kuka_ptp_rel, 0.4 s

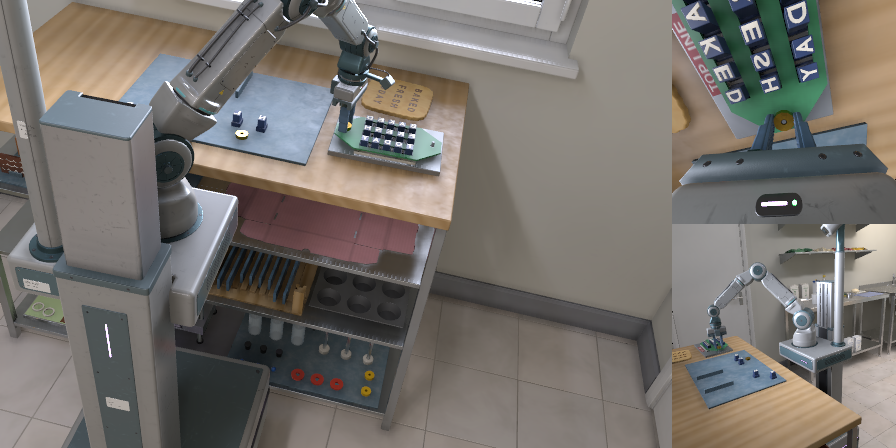R joints 52 38 24 97 -20 49 -97, 500 -302 48, -1 0 -100, -98 20 0, 27. Torso joints 499. Base. Camera -948 -419 971, 76 5 -65, 17 -98 11

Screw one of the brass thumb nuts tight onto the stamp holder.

PTP_REL {A1 -2.52, A2 -0.81, A3 -3.86, A4 0.23, A5 3.61, A6 -0.79, A7 12.96}
GRIP(0.0)
